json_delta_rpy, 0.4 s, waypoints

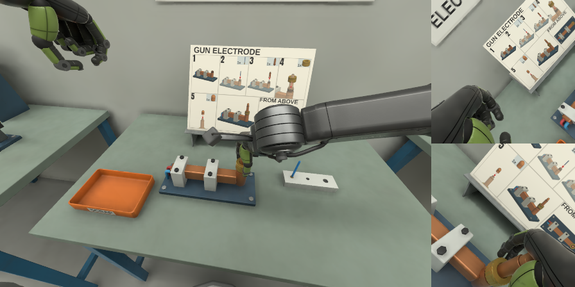R 414 -20 967, 0 -1 -100, 99 17 0, 45, tips 16 17 124, 24 78 125, 6 77 125, -10 43 58, -21 41 52. L 388 299 1213, 0 1 -100, -97 25 0, 9, tips 17 -30 106, 18 -64 108, 7 -44 74, -10 -40 66, -21 -39 60. Base. Head 9 41. Camera 105 13 1310, 74 11 -66, 15 -99 0

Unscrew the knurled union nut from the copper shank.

{"right": {"position": {"x": 0.6, "y": 1.3, "z": 1.3}, "rotation": {"roll": -0.1, "pitch": -0.1, "yaw": -52.0}, "grip": 0.50, "thumb": {"thumb_x": -0.4, "thumb_y": -2.1, "thumb_z": 0.0}, "index": {"index_x": 0.0, "index_y": 0.4, "index_z": 0.0}, "middle": {"middle_x": 0.0, "middle_y": 0.3, "middle_z": -0.1}, "ring": {"ring_x": 0.0, "ring_y": -1.8, "ring_z": 6.0}, "little": {"little_x": -0.2, "little_y": -1.4, "little_z": 5.3}}, "left": {"position": {"x": 0.0, "y": 0.7, "z": -0.4}, "rotation": {"roll": -0.1, "pitch": 0.0, "yaw": 0.0}, "thumb": {"thumb_x": 0.1, "thumb_y": 0.5, "thumb_z": 0.1}, "index": {"index_x": 0.1, "index_y": 0.0, "index_z": 0.2}, "middle": {"middle_x": -0.5, "middle_y": 0.0, "middle_z": 0.1}, "ring": {"ring_x": 0.4, "ring_y": 0.0, "ring_z": 0.0}, "little": {"little_x": 0.4, "little_y": 0.0, "little_z": 0.0}}, "base": {"forward": 0.6, "left": -0.7, "turn_left": 0.1}, "head": {"pan": -0.1, "tilt": -0.1}}
